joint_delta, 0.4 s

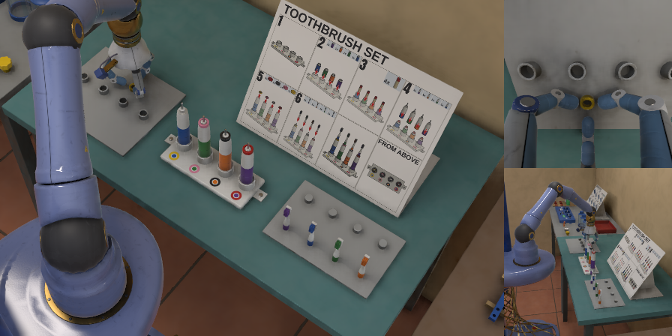R joints -47 47 -22 86 20 52 -41, 508 286 868, -1 0 -100, 50 86 -1, 30, tips 0 -23 133, 20 12 133, -20 12 133. Torso joints 530. Base. Camera -285 -560 2186, 48 31 -82, 58 -81 4

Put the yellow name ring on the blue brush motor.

R503511506505503483497484t500506500i492495500m508496500 B500500500
